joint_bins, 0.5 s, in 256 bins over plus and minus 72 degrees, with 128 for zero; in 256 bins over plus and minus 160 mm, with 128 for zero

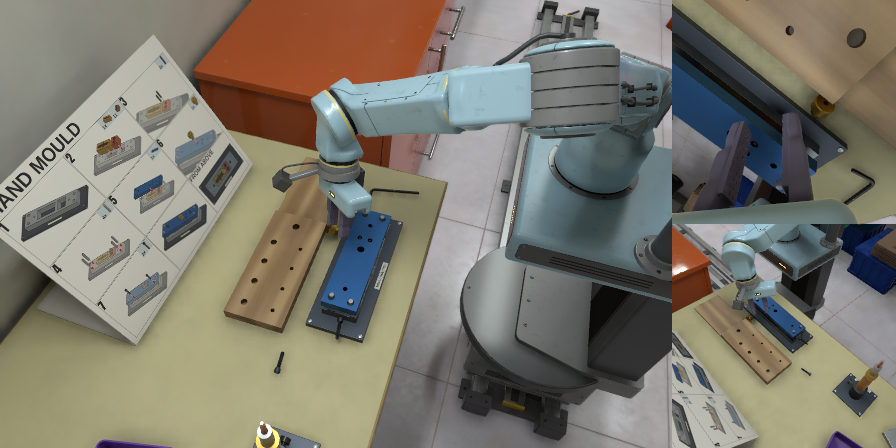R joints -71 57 -62 107 56 79 83, 481 315 808, -3 31 -95, 73 -65 -23, 29. Torso joints 429. Camera 289 852 1520, 21 -58 -79, -95 -33 -1

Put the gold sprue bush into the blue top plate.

131 135 123 119 112 141 161 102 128
